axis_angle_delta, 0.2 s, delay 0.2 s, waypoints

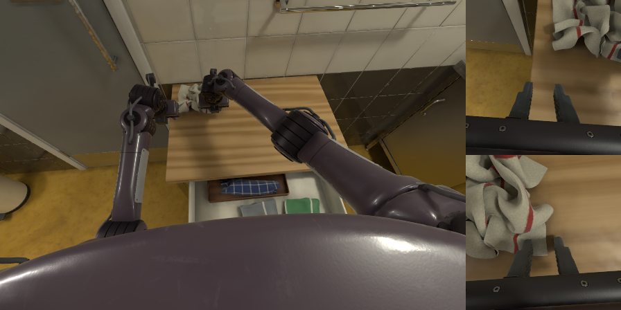R 698 7 144, 40 0 -92, -1 -100 0, 29. L 616 182 210, 44 0 -90, -1 -100 0, 29. Base. Camera 121 -6 784, 47 -5 -88, -11 -99 0

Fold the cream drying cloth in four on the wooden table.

right position: 0.2 0.0 -0.5
left position: 0.0 0.0 0.0
base: 0.1 0.1 0.0
